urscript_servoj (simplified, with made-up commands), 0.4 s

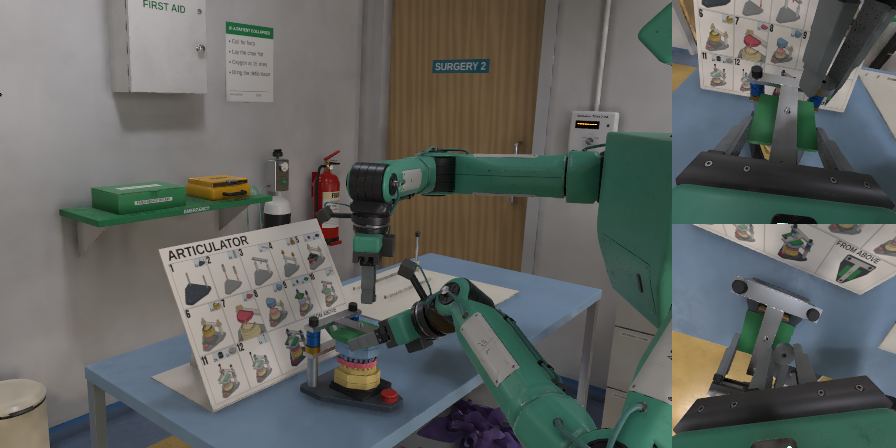R joints 87 18 -86 91 -92 94 -103, 587 -7 185, -1 0 -100, -7 -100 0, 27. L joints 42 38 -64 123 16 -56 45, 576 38 121, 71 -49 -50, -57 -82 0, 86. Torso joints 691. Base. Camera 537 1056 540, 10 -97 -21, -99 -11 3
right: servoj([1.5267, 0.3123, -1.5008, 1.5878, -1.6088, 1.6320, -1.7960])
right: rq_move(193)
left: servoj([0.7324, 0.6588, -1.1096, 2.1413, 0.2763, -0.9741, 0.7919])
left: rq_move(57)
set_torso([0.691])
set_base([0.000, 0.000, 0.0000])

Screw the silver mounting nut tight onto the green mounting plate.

right: servoj([1.5199, 0.2337, -1.5112, 1.5076, -1.6293, 1.6145, -1.8335])
right: rq_move(255)
left: servoj([0.7325, 0.6590, -1.1093, 2.1425, 0.2760, -0.9773, 0.7927])
left: rq_move(80)
set_base([0.000, 0.000, 0.0002])
